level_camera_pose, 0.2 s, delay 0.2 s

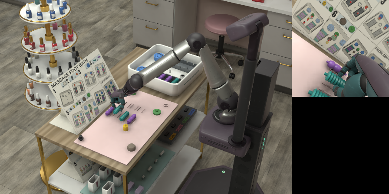R -149 1419 1796, 0 100 0, -86 0 51, 10, tips 15 29 124, 16 65 125, 7 44 68, -10 40 61, -21 40 55. Base. Camera 1474, 0 60 80, 100 0 0
R463855699500600500414500551010t500500500i500500500m500500500r500500500l500500500 B500500500

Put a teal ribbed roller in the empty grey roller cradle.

R480842717500600500414500551000t501511497i501490497m500500497r500501496l500501497
